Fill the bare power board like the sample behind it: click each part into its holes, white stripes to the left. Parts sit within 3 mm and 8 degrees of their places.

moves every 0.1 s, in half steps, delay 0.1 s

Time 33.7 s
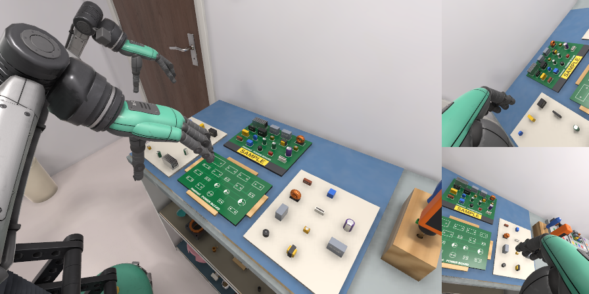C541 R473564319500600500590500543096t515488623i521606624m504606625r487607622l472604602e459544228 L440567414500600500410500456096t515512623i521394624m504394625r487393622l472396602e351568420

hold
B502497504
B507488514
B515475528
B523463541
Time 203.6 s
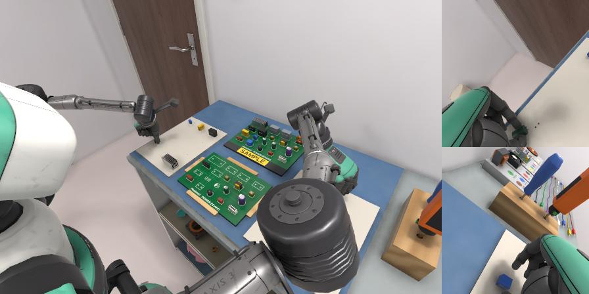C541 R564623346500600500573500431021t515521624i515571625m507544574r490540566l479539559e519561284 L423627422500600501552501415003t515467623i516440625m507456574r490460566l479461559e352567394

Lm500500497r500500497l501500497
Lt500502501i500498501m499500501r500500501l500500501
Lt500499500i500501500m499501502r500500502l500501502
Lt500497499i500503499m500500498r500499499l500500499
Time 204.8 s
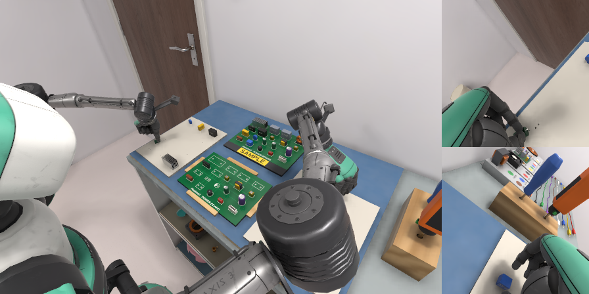C541 R564623346500600500573500431021t515521624i515571625m507544574r490540566l479539559e519561284 L425625422500600500552500415000t516460622i517447623m507456569r490460561l479460555e354566395

L544492497i499493502r500500503l500500502
L541494498m500501504
L531496500m500500501r500500502l500500502
L517498502
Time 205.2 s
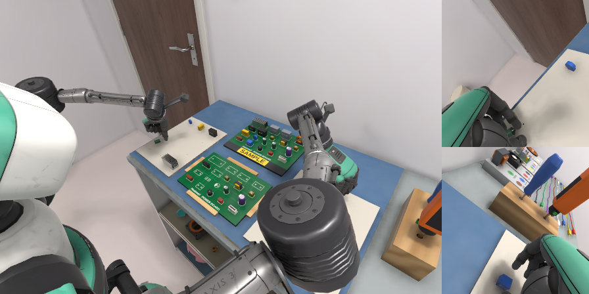C541 R564623346500600500573500431021t515521624i515571625m507544574r490540566l479539559e519561284 L433624421500600500553500415002t515466624i516440625m506456574r490460564l479460558e362563396

hold
hold
hold
hold
L494496499t500503500i499497500
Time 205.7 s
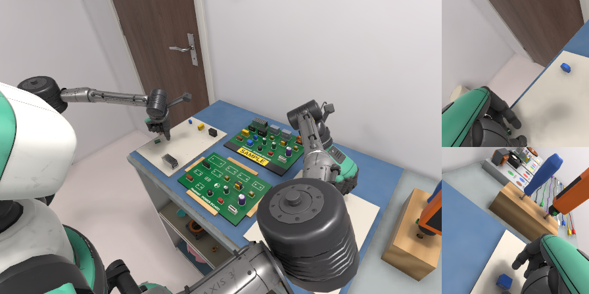C541 R564623346500600500573500431021t515521624i515571625m507544574r490540566l479539559e519561284 L434624421500600500552500415003t515466624i516440625m506456574r491460566l479461560e363563396

L485492499t500505500i499495500
L474492498t500504500
L465496498500502500500
L462500499i500499500
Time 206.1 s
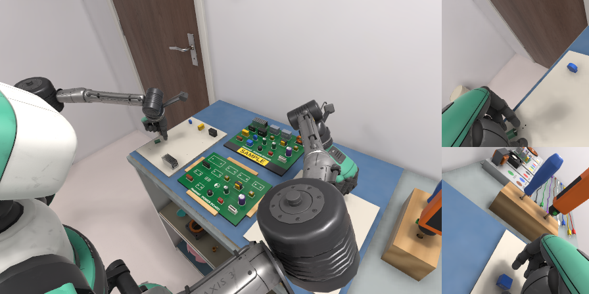C541 R564623346500600500573500431021t515521624i515571625m507544574r490540566l479539559e519561284 L429622421500600501552500415009t515470624i515436625m506456574r491460566l479461560e358564395

L462502499
L471504499
L480504499500500500500
L490502497
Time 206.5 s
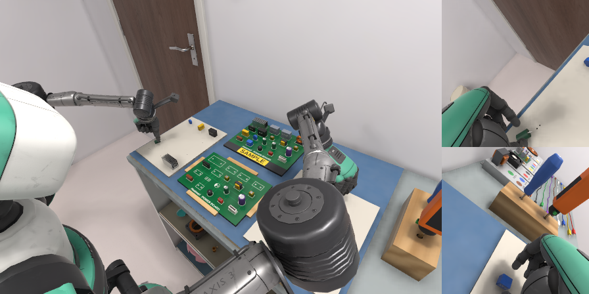C541 R564623346500600500573500431021t515521624i515571625m507544574r490540566l479539559e519561284 L423623421500600501552500414009t515470624i515436625m506456574r491460566l479461560e352565394

hold
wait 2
Lt500501501i499497501
Lt500510502i499487502
Lt500524502i499473502
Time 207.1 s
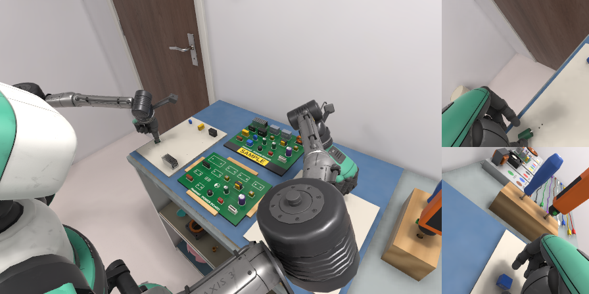C541 R564623346500600500573500431021t515521624i515571625m507544574r490540566l479539559e519561284 L423623421500600501552500414013t515473625i515433626m506456574r491460566l479461560e351565394

Lt500535499i500465498
Lt501532497i501471496
hold
hold
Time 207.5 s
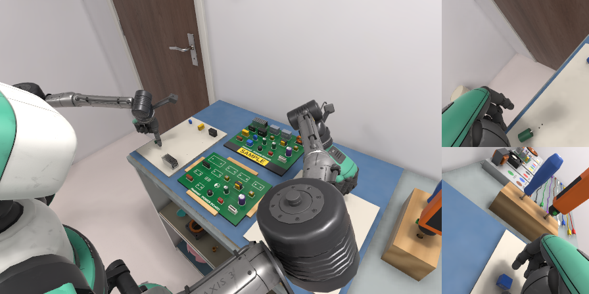C541 R564623346500600500573500431021t515521624i515571625m507544574r490540566l479539559e519561284 L423623421500600501552500414067t515509624i515396624m506456574r491460566l479461560e351565394

Lt500503499
hold
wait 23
Lt500491501i500509501
Lt500486501i500515501
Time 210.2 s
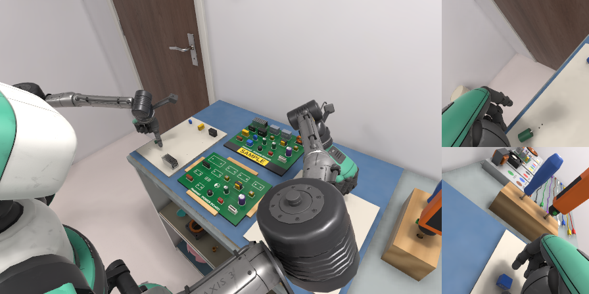C541 R564623346500600500573500431021t515521624i515571625m507544574r490540566l479539559e519561284 L423623421500600501552500414069t515510623i515397624m506456574r491460566l479461560e351565394

Lt500485499i500516497
L498500499500502500500t500488493i500513489
Lt500487486i501513483
Lt500489484i501511486
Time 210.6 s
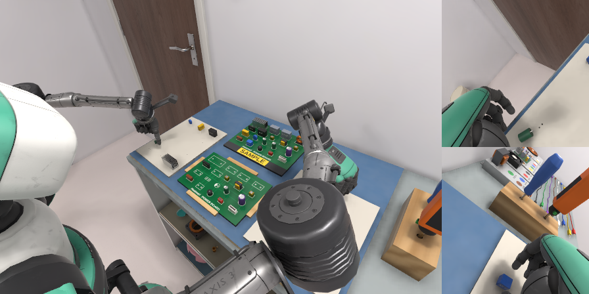C541 R564623346500600500573500431021t515521624i515571625m507544574r490540566l479539559e519561284 L423623421500600501551500414039t516491618i516418615m506456574r491460566l479461560e351566394

Lt501490489i501510493
Lt501488494i501510498
Lt501490498i500505500
Lt500496499i500505500
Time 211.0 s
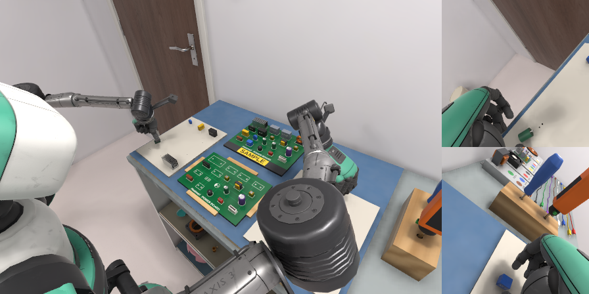C541 R564623346500600500573500431021t515521624i515571625m507544574r490540566l479539559e519561284 L423623421500600501551500414019t517477607i517430608m506456574r491460566l479461560e351566394

Li500503500
Lt500501500
Lt500499500
Lt501496500i500501500
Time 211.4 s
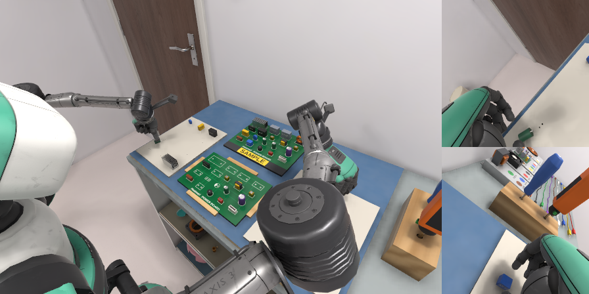C541 R564623346500600500573500431021t515521624i515571625m507544574r490540566l479539559e519561284 L423623421500600501551500414017t517477606i517433608m506456574r491460566l479461560e351566394

L498498499t500499500i500502500
L498500499500502500500t501497499i501504499m500500499r500500499l500500499
Lt500501500i500501500m500500501r499500500l500501500
L499500497t500497499i500502499m500500499r500500499l500500499
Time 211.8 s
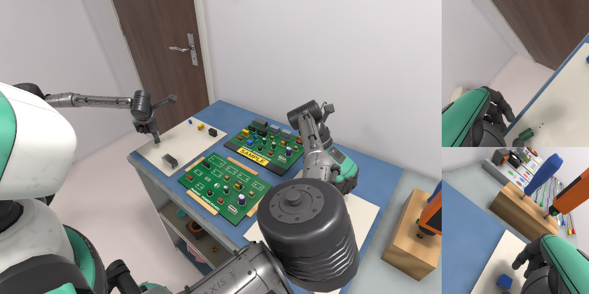C541 R564623346500600500573500431021t515521624i515571625m507544574r490540566l479539559e519561284 L423623421500600501550501414013t517474606i518435607m506456573r490460565l479461559e351566393

Lt500499500i500498500m500500501r500500501l500500501
hold
L500502500t500500501
L500506500
L500512500
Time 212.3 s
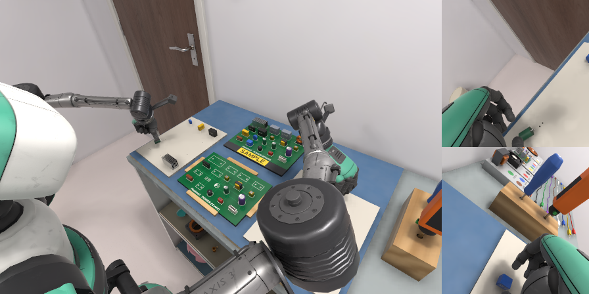C541 R564623346500600500573500431021t515521624i515571625m507544574r490540566l479539559e519561284 L423624421500600501550501414012t517473606i518434607m506456574r490460566l479461560e351566394

L498516499
L498518499
L498518499
L500518500
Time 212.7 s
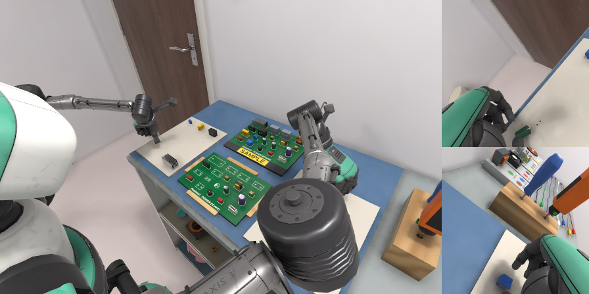C541 R564623346500600500573500431021t515521624i515571625m507544574r490540566l479539559e519561284 L422627421500600501550500414012t517473607i518433607m506456574r490460566l478461560e351567394

L500516500
L500512500
L500508500
hold
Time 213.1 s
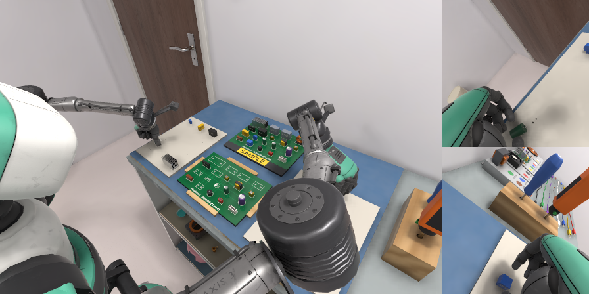C541 R564623346500600500573500431021t515521624i515571625m507544574r490540566l479539559e519561284 L422630421500600501550501414012t517473607i518433607m506456574r490460566l478461560e351568394

hold
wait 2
L501502498
L501506498
L501510498e506492501
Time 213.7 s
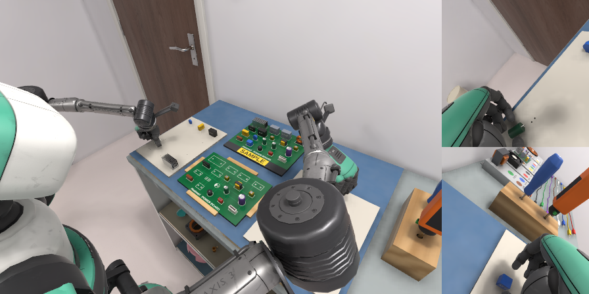C541 R564623346500600500573500431021t515521624i515571625m507544574r490540566l479539559e519561284 L423631421500600501550500414012t517473607i518433607m506456574r490460566l479461560e351568394

L500508500e506494501
L500504500
hold
hold
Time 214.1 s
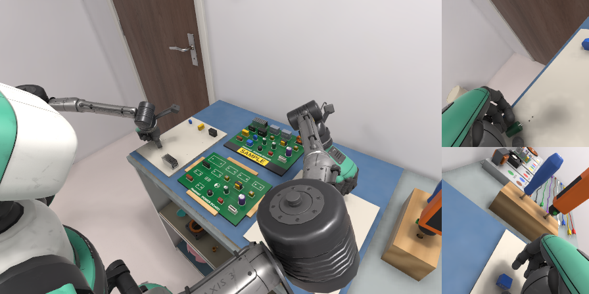C541 R564623346500600500573500431021t515521624i515571625m507544574r490540566l479539559e519561284 L423632421500600501550501414012t517473606i518433607m506456574r490460566l478461560e352567394

hold
Lt500497500i499502501
Lt500495500i500504501
L500500500
Li500505500
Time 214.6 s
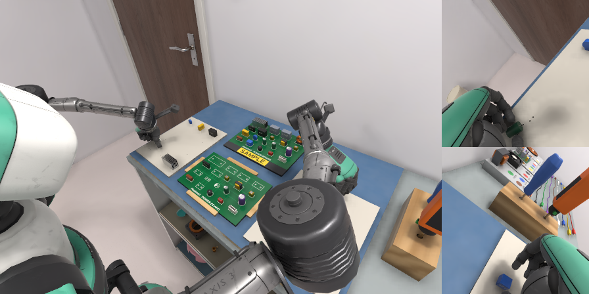C541 R564623346500600500573500431021t515521624i515571625m507544574r490540566l479539559e519561284 L422632421500600501550501414008t517469606i518435608m506456574r490460566l478461560e352567394

Li500505500
Lt500499500i500506500
Lt500498500i501506500
Lt500497500i501506500
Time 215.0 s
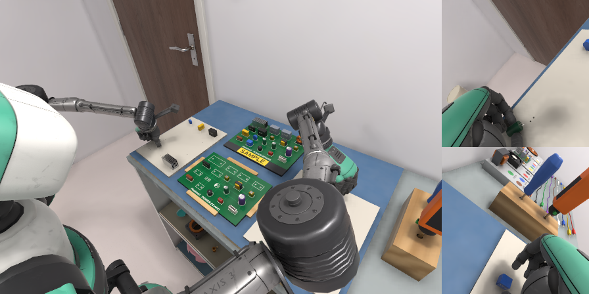C541 R564623346500600500573500431021t515521624i515571625m507544574r490540566l479539559e519561284 L422632421500600501550501414003t517467607i518441608m506456574r490460566l478461560e352567394

Li501506500
Lt500497500i500506500
Li500506499
Lt500501499i500501499
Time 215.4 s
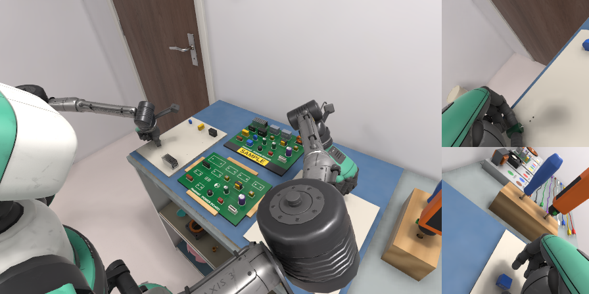C541 R564623346500600500573500431021t515521624i515571625m507544574r490540566l479539559e519561284 L423632421500600501550501414000t517466607i519446609m506456575r490460566l478461560e352567394

Lt501498498i501503498m500500498r500500499l501500498
Lt501495497i501503498m500500497r500500497
Lt501495498i501503498l501500497
Li500504498m500500497r500500497
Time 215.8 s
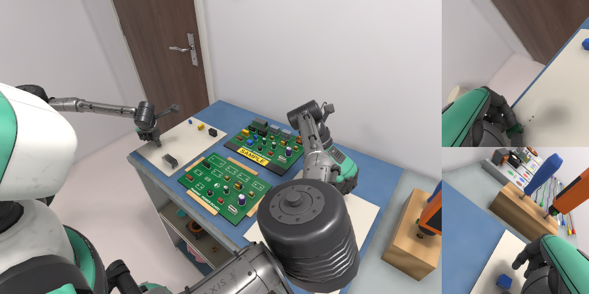C541 R564623346500600500573500431021t515521624i515571625m507544574r490540566l479539559e519561284 L423632421500600501550501414000t518466606i519447608m506456573r490460564l479461558e352567394

Lt500496498m500500497r500500497l501500497
Lt500498500i500501500m500501502r500500502l500500502
Lt500495498i500503498m500501501r499499501l500500501
Lm500500498r499499499l500499499
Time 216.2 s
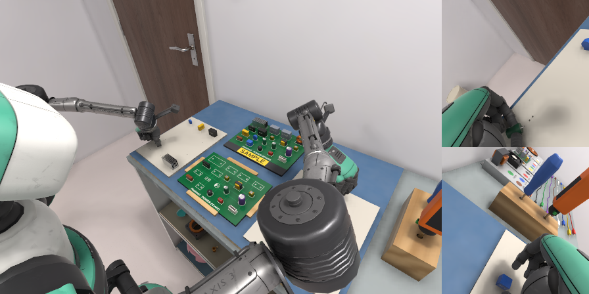C541 R564623346500600500573500431021t515521624i515571625m507544574r490540566l479539559e519561284 L423632421500600501550501413000t517466607i519447608m507456573r490460564l479461558e352567394

Li501504498m500500497r500500497
Lm499500497r500500497
Lm499500497r500500497l501499498
Ll500499498
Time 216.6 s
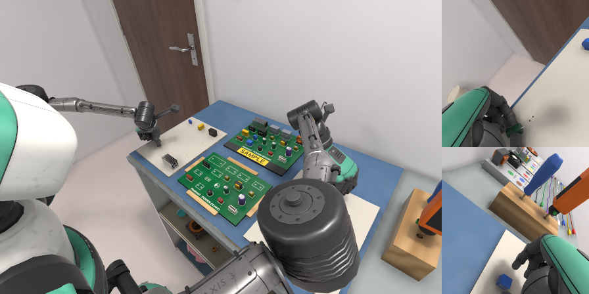C541 R564623346500600500573500431021t515521624i515571625m507544574r490540566l479539559e519561284 L423632421500600501550501414000t517465606i520447607m506456569r490460561l479460555e352567394

Lm500500497r500499497
Lm500500497l500500498
hold
hold
L500496500r499499499
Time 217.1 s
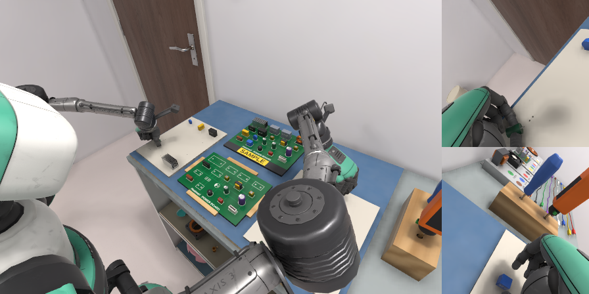C541 R564623346500600500573500431021t515521624i515571625m507544574r490540566l479539559e519561284 L423632421500600501550501414000t517465606i520447607m506456565r490459558l478459553e352567394

L500490500
L500484500
L500480500
L500478500
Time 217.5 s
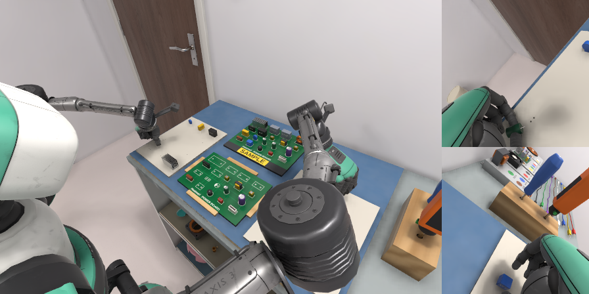C541 R564623346500600500573500431021t515521624i515571625m507544574r490540566l479539559e519561284 L423630421500600501550500414000t517465606i519446608m506456565r490458557l478459553e351567394

L500480500
hold
hold
hold
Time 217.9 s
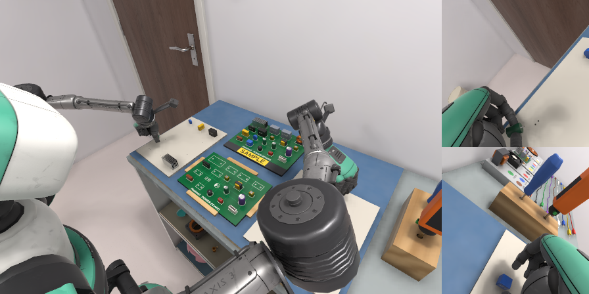C541 R564623346500600500573500431021t515521624i515571625m507544574r490540566l479539559e519561284 L423627421500600501550500414001t517466607i519444609m506456565r490458557l478459553e351566394

L503490499
L506482501500504500500
L521476502501516498500
L538476504502528496500
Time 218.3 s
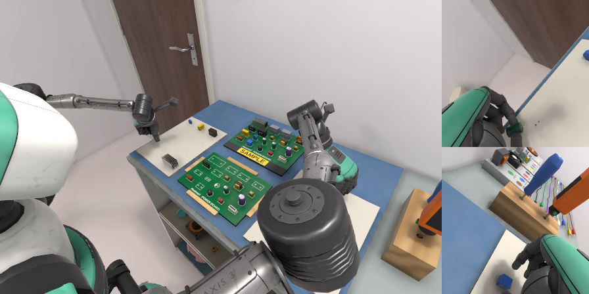C541 R564623346500600500573500431021t515521624i515571625m507544574r490540566l479539559e519561284 L424625421500600501548500412001t517466607i519443610m506456565r490458557l478459553e351565394

L557480506502540496500t502495498i501508495
L570484508500546496500
L578488510500550496500e520488505
L580492511501552494500e522488504
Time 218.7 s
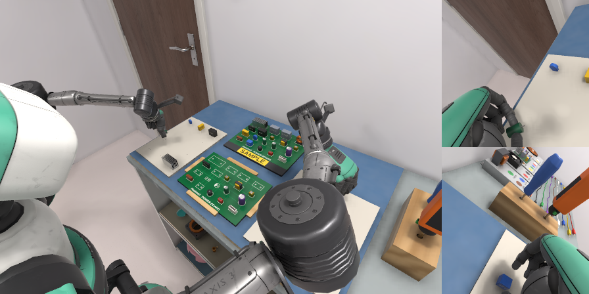C541 R564623346500600500573500431021t515521624i515571625m507544574r490540566l479539559e519561284 L436621422503600500521500402002t517467607i519444609m506456565r490458557l478459553e356564395

L580494511501554494500
L578496510499552493500
L580498511498552495500
L581500512498552495500
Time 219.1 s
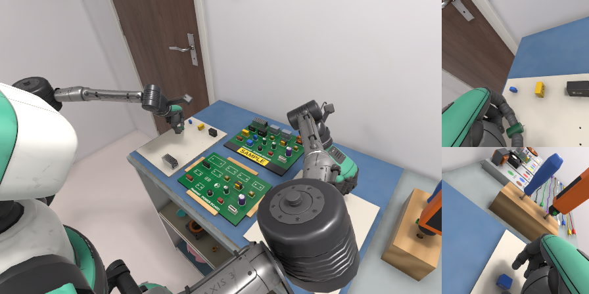C541 R564623346500600500573500431021t515521624i515571625m507544574r490540566l479539559e519561284 L453620424506600498484499401002t518467608i519444609m506456565r490458557l478459553e361563396

L584504511498550495500e539500506
L584506511499548493500e542500505
L573510510498540495500e545504505
L560512510497528496500e543508504
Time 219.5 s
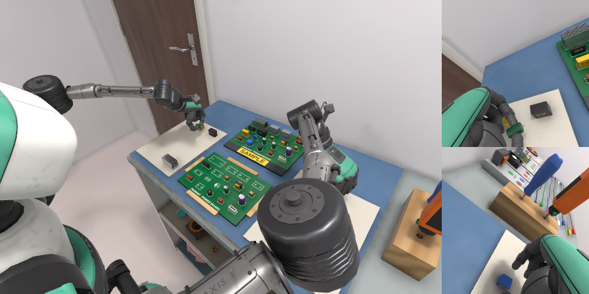C541 R564623346500600500573500431021t515521624i515571625m507544574r490540566l479539559e519561284 L470621426507600495451499413002t518467608i519444609m506456565r490458557l478459553e371563397

L541512507499516497500e530506502
L525512504
L511506501
hold
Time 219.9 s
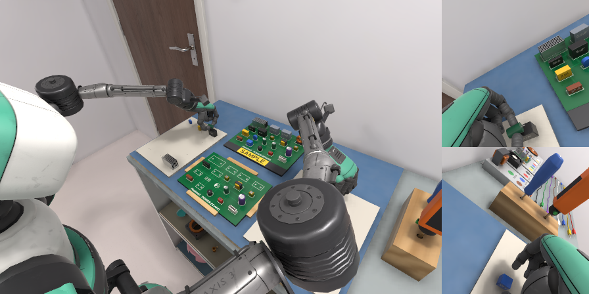C541 R564623346500600500573500431021t515521624i515571625m507544574r490540566l479539559e519561284 L478624428507599493442498418002t518467608i519444609m506456565r490458557l478459553e376564398

hold
hold
L500506500501510498500
L503510499499518497500
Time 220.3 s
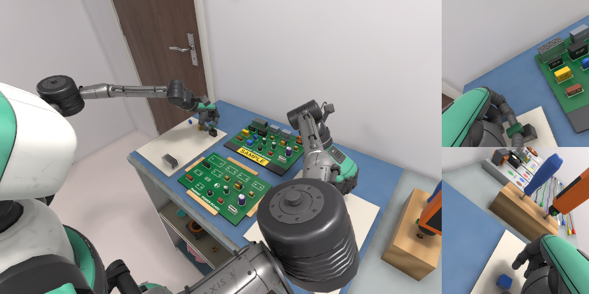C541 R564623346500600500573500431021t515521624i515571625m507544574r490540566l479539559e519561284 L478624428508599493442499419002t518467608i519444609m506456565r489458557l478459553e375564398

L500510500498514499500
L500506500
L500506500
hold
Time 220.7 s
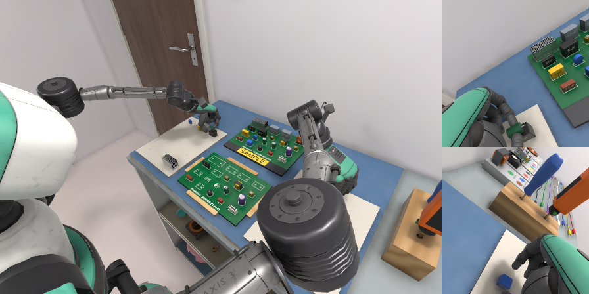C541 R564623346500600500573500431021t515521624i515571625m507544574r490540566l479539559e519561284 L478626428508599492436499424000t518466607i519446608m506456565r489458557l478459553e375566398

Lt500495498i500504499
L498502499
Lm500500499
Li501504498
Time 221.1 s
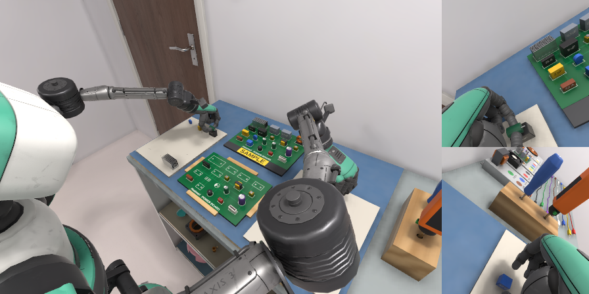C541 R564623346500600500573500431021t515521624i515571625m507544574r490540566l479539559e519561284 L478626428508599492436499424000t518465606i519447608m506456565r490458557l478459553e375566398

hold
Lt500499499i500499499m500500502r500500502l501500501
Lt500505500i499491499m500500506r500501505l501501504
Lt500509502i498486500r500501505l501501505
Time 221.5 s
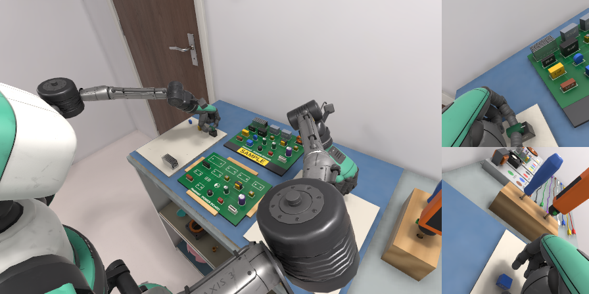C541 R564623346500600500573500431021t515521624i515571625m507544574r490540566l479539559e519561284 L478626428508599492436499424000t517465606i519445608m507456565r490458558l478459553e375566398

Lt500509501i498487500m500500506r500501506l501501505
Lt500506500m500501505r500501505l501501504
hold
hold
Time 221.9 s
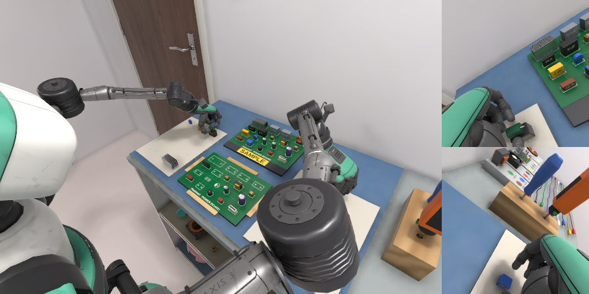C541 R564623346500600500573500431021t515521624i515571625m507544574r490540566l479539559e519561284 L478626428507599492436498424015t517474606i517432608m507456573r490460565l479461559e375566398

hold
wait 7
L498496499
L496494498
L497484496
